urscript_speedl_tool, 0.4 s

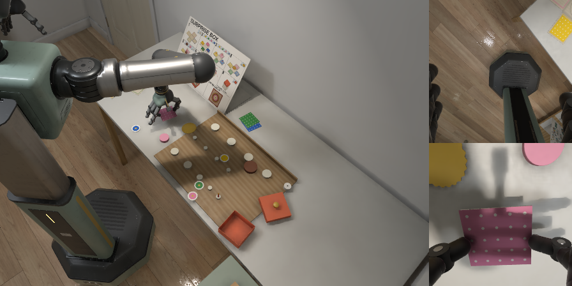R -212 1192 1008, 2 100 1, -90 3 -44, 58, tips 0 -40 135, 23 87 141, 0 36 135, -23 86 141. L -761 855 1158, 0 100 0, 100 0 -9, 126, tips 0 76 145, 23 -74 147, 0 -74 147, -23 -74 147. Base. Camera 1252, 1 82 58, 100 -1 0

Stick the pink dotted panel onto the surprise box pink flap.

speedl(in_tool([-0.250, 0.083, -0.062, -0.02, -0.01, -0.33]), a=5) # right
rq_move(167) # right
set_thumb([0.000, -0.003, 0.001]) # right
set_index([0.000, 0.009, -0.004]) # right
set_middle([0.000, 0.003, 0.000]) # right
set_ring([0.000, 0.009, -0.005]) # right
speedl(in_tool([0.002, -0.002, 0.001, 0.00, 0.00, 0.00]), a=5) # left
rq_move(0) # left
set_thumb([0.000, 0.000, 0.000]) # left
set_index([0.000, 0.000, 0.000]) # left
set_middle([0.000, 0.000, 0.000]) # left
set_ring([0.000, 0.000, 0.000]) # left
set_base([0.000, 0.000, 0.000])
